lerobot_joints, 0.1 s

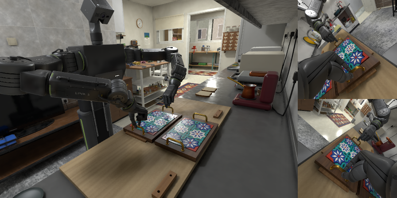R joints 92 54 -108 110 112 -45 -47, 442 -127 971, 0 -1 -100, 0 100 -1, 0, tips 13 30 105, 13 48 106, 5 36 58, -8 34 51, -18 33 47. L joints 89 54 -104 110 110 -47 -46, 441 123 972, 0 0 -100, 0 100 0, 0, tips 12 -30 105, 14 -48 106, 6 -37 58, -8 -34 52, -18 -33 47. Torso joints 768. Base. Camera 844 -537 1294, -59 73 -34, 79 61 -5
{"right_j1.pos": 92.0, "right_j2.pos": 53.7, "right_j3.pos": -108.1, "right_j4.pos": 110.1, "right_j5.pos": 112.5, "right_j6.pos": -45.4, "right_j7.pos": -47.4, "right_grip.pos": 0, "right_thumb_x.pos": 12.6, "right_thumb_y.pos": 29.6, "right_thumb_z.pos": 104.5, "right_index_x.pos": 13.4, "right_index_y.pos": 47.6, "right_index_z.pos": 106.0, "right_middle_x.pos": 5.4, "right_middle_y.pos": 36.3, "right_middle_z.pos": 58.0, "right_ring_x.pos": -8.1, "right_ring_y.pos": 34.5, "right_ring_z.pos": 51.3, "right_little_x.pos": -18.0, "right_little_y.pos": 33.1, "right_little_z.pos": 47.0, "left_j1.pos": 88.9, "left_j2.pos": 53.8, "left_j3.pos": -104.2, "left_j4.pos": 110.2, "left_j5.pos": 110.4, "left_j6.pos": -46.7, "left_j7.pos": -45.8, "left_grip.pos": 0, "left_thumb_x.pos": 12.4, "left_thumb_y.pos": -30.1, "left_thumb_z.pos": 104.7, "left_index_x.pos": 13.8, "left_index_y.pos": -47.6, "left_index_z.pos": 105.9, "left_middle_x.pos": 5.7, "left_middle_y.pos": -36.9, "left_middle_z.pos": 58.0, "left_ring_x.pos": -8.2, "left_ring_y.pos": -34.0, "left_ring_z.pos": 52.0, "left_little_x.pos": -18.2, "left_little_y.pos": -33.1, "left_little_z.pos": 46.8, "t1.pos": 768.3, "forward.pos": 0.0, "left.pos": 0.0, "turn_left.pos": 0.0}

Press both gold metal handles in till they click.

{"right_j1.pos": 92.0, "right_j2.pos": 53.8, "right_j3.pos": -108.1, "right_j4.pos": 110.3, "right_j5.pos": 112.3, "right_j6.pos": -45.3, "right_j7.pos": -47.4, "right_grip.pos": 3, "right_thumb_x.pos": 12.6, "right_thumb_y.pos": 27.1, "right_thumb_z.pos": 104.5, "right_index_x.pos": 13.4, "right_index_y.pos": 49.0, "right_index_z.pos": 106.0, "right_middle_x.pos": 5.4, "right_middle_y.pos": 36.3, "right_middle_z.pos": 57.9, "right_ring_x.pos": -8.1, "right_ring_y.pos": 34.1, "right_ring_z.pos": 51.8, "right_little_x.pos": -18.5, "right_little_y.pos": 33.1, "right_little_z.pos": 47.7, "left_j1.pos": 88.9, "left_j2.pos": 53.8, "left_j3.pos": -104.3, "left_j4.pos": 110.4, "left_j5.pos": 110.0, "left_j6.pos": -46.6, "left_j7.pos": -45.4, "left_grip.pos": 3, "left_thumb_x.pos": 12.4, "left_thumb_y.pos": -27.6, "left_thumb_z.pos": 104.7, "left_index_x.pos": 13.2, "left_index_y.pos": -49.5, "left_index_z.pos": 105.8, "left_middle_x.pos": 5.7, "left_middle_y.pos": -36.9, "left_middle_z.pos": 57.9, "left_ring_x.pos": -7.7, "left_ring_y.pos": -33.6, "left_ring_z.pos": 52.5, "left_little_x.pos": -18.1, "left_little_y.pos": -32.7, "left_little_z.pos": 47.3, "t1.pos": 768.3, "forward.pos": 0.0, "left.pos": 0.0, "turn_left.pos": 0.0}
